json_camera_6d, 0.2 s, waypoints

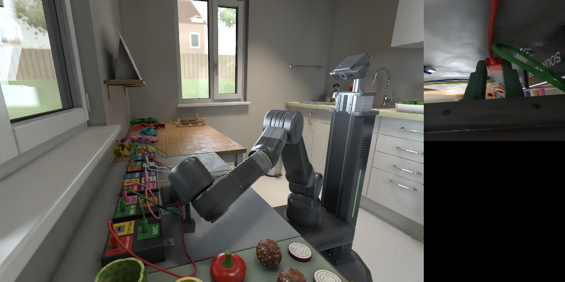R -101 185 624, -25 48 84, -94 10 -34, 19. Base. Camera 1103, -2 -97 -25
{"arm": {"position": [-0.101, 0.185, 0.624], "rotation": [0.248, 0.872, -0.423, -0.936, 0.103, -0.336], "gripper": 0.019}, "base": [0.000, 0.000, 0.000]}

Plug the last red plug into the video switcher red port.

{"arm": {"position": [-0.088, 0.155, 0.623], "rotation": [0.192, 0.875, -0.446, -0.941, 0.035, -0.336], "gripper": 0.000}, "base": [0.000, 0.000, 0.000]}
